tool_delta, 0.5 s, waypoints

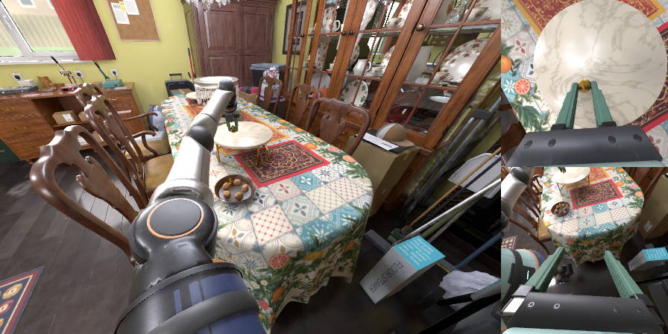R 345 166 32, -30 64 71, 95 21 21, 80. L -86 329 789, 2 88 47, 100 -1 -2, 24. Camera 514, 0 58 81, 100 0 0

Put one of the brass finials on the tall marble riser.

R500500500 L487499525500500500497
